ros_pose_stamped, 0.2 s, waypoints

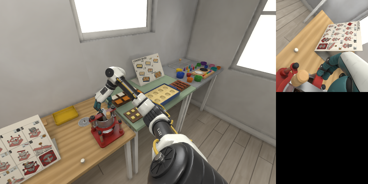R 486 -437 268, 14 -5 -99, 32 95 0, 37, tips 15 21 124, 24 72 125, 6 73 125, -10 40 66, -22 39 59. Base. Camera 38 -82 746, 43 -71 -56, -86 -52 0
pose: {position: {x: 0.4856, y: -0.4367, z: 0.2676}, orientation: {x: 0.160, y: 0.984, z: -0.013, w: 0.075}}
gripper: {position: 0.0369}
thumb: {thumb_x: 0.0151, thumb_y: 0.0208, thumb_z: 0.1244}
index: {index_x: 0.0240, index_y: 0.0725, index_z: 0.1253}
middle: {middle_x: 0.0063, middle_y: 0.0729, middle_z: 0.1253}
ring: {ring_x: -0.0098, ring_y: 0.0401, ring_z: 0.0663}
little: {little_x: -0.0216, little_y: 0.0392, little_z: 0.0593}
base: {forward: 0.0000, left: 0.0000, turn_left: 0.000}

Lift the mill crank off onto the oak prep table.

pose: {position: {x: 0.4847, y: -0.4366, z: 0.2468}, orientation: {x: 0.151, y: 0.985, z: -0.009, w: 0.078}}
gripper: {position: 0.0368}
thumb: {thumb_x: 0.0153, thumb_y: 0.0201, thumb_z: 0.1244}
index: {index_x: 0.0240, index_y: 0.0732, index_z: 0.1253}
middle: {middle_x: 0.0062, middle_y: 0.0732, middle_z: 0.1252}
ring: {ring_x: -0.0099, ring_y: 0.0401, ring_z: 0.0659}
little: {little_x: -0.0215, little_y: 0.0393, little_z: 0.0591}
base: {forward: -0.0001, left: 0.0000, turn_left: 0.000}
